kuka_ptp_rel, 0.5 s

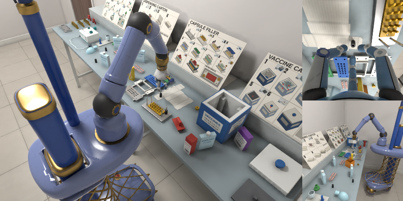R joints -16 37 6 106 -7 36 -123, 490 155 80, 2 -1 -100, -86 51 -2, 30, tips 0 -23 147, 20 12 147, -20 12 147. Torso joints 561. Base. Camera -159 -570 906, 44 57 -69, 79 -62 0

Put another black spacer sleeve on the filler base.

PTP_REL {A1 -0.03, A2 1.62, A3 -0.04, A4 -0.58, A5 -0.28, A6 -0.62, A7 0.17}
GRIP(29.8)
